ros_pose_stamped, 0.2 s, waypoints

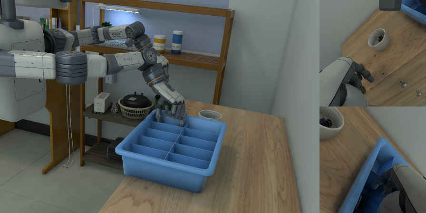R 546 125 60, 1 -14 -99, 100 0 1, 36, tips 15 12 124, 15 82 125, 6 43 74, -10 40 66, -21 39 59. L 419 352 120, 1 8 -100, -100 -1 -1, 36, tips 15 -12 124, 15 -82 125, 7 -43 75, -9 -40 66, -22 -39 60. Camera 764 -785 460, -26 90 -35, 95 30 9
right_pose: {position: {x: 0.5462, y: 0.1247, z: 0.0598}, orientation: {x: 0.706, y: 0.705, z: -0.044, w: 0.052}}
right_gripper: {position: 0.0356}
right_thumb: {thumb_x: 0.0147, thumb_y: 0.0119, thumb_z: 0.1242}
right_index: {index_x: 0.0150, index_y: 0.0817, index_z: 0.1253}
right_middle: {middle_x: 0.0061, middle_y: 0.0433, middle_z: 0.0745}
right_ring: {ring_x: -0.0099, ring_y: 0.0398, ring_z: 0.0663}
right_little: {little_x: -0.0209, little_y: 0.0394, little_z: 0.0593}
left_pose: {position: {x: 0.4195, y: 0.3524, z: 0.1203}, orientation: {x: -0.710, y: 0.703, z: 0.023, w: 0.030}}
left_gripper: {position: 0.0358}
left_thumb: {thumb_x: 0.0148, thumb_y: -0.0117, thumb_z: 0.1242}
left_index: {index_x: 0.0151, index_y: -0.0819, index_z: 0.1254}
left_middle: {middle_x: 0.0065, middle_y: -0.0432, middle_z: 0.0745}
left_ring: {ring_x: -0.0095, ring_y: -0.0398, ring_z: 0.0658}
left_little: {little_x: -0.0216, little_y: -0.0391, little_z: 0.0599}

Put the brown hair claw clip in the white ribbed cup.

right_pose: {position: {x: 0.5479, y: 0.1274, z: 0.0432}, orientation: {x: 0.708, y: 0.697, z: -0.073, w: 0.082}}
right_gripper: {position: 0.0355}
right_thumb: {thumb_x: 0.0145, thumb_y: 0.0113, thumb_z: 0.1246}
right_index: {index_x: 0.0145, index_y: 0.0813, index_z: 0.1259}
right_middle: {middle_x: 0.0061, middle_y: 0.0433, middle_z: 0.0746}
right_ring: {ring_x: -0.0100, ring_y: 0.0398, ring_z: 0.0664}
right_little: {little_x: -0.0206, little_y: 0.0394, little_z: 0.0593}
left_pose: {position: {x: 0.4196, y: 0.3520, z: 0.1203}, orientation: {x: -0.710, y: 0.703, z: 0.023, w: 0.030}}
left_gripper: {position: 0.0356}
left_thumb: {thumb_x: 0.0156, thumb_y: -0.0120, thumb_z: 0.1242}
left_index: {index_x: 0.0152, index_y: -0.0820, index_z: 0.1254}
left_middle: {middle_x: 0.0066, middle_y: -0.0432, middle_z: 0.0738}
left_ring: {ring_x: -0.0095, ring_y: -0.0398, ring_z: 0.0657}
left_little: {little_x: -0.0215, little_y: -0.0391, little_z: 0.0599}
